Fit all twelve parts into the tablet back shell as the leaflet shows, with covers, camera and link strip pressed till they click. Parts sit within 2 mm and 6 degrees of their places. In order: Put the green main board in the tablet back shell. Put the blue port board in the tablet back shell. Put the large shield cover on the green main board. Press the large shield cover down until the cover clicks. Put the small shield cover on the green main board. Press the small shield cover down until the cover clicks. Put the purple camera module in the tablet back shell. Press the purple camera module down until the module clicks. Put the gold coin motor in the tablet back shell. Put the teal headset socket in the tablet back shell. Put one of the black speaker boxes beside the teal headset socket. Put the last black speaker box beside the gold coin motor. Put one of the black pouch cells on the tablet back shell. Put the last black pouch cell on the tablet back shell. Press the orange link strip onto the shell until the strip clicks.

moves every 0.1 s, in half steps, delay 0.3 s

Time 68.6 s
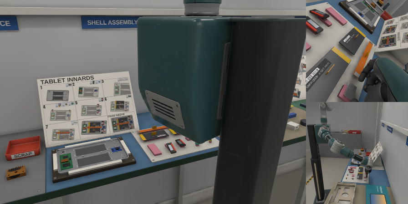C520 R530623520499600500411500455022t516521606i517572608m506544574r490540566l479540559e591535476

R500514496502498499500
R500514496
R498510497
hold
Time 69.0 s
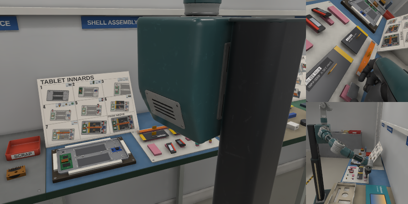C520 R530625519501600500411501454022t516521606i517572608m506544574r490540566l479540559e590535476

hold
hold
R501498497
hold
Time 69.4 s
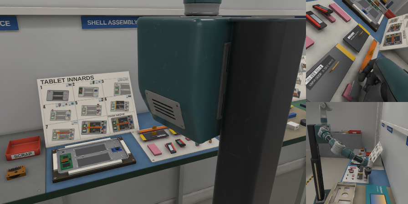C520 R530627519501600501411501454022t516521606i517572608m506544574r490540566l479540559e589537476

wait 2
Rt501505500i501495500
hold
R500498496i501495500
Rt500502500i500495500
Ri500495500
Rt500499499i500498499
Rt500501499i501498498m500500497r500500497l500500498
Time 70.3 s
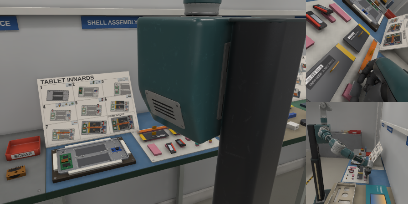C520 R530627519500600501411501454015t517526606i518567608m506544574r490540566l479540559e590537476

hold
Rt500504499i500496499m500500497r500500497l500500497
R498498497m500500497r500500497
Rt500503499m500500497r500500497l500501498
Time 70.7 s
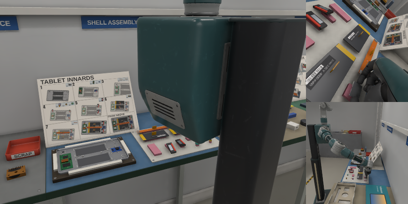C520 R530627519501600501411501454015t517525606i518566607m506544572r490540564l479540558e590537476

Rm500500497r500501498l500501498
hold
R498494497
R498486497m500500499r500501499l501500499
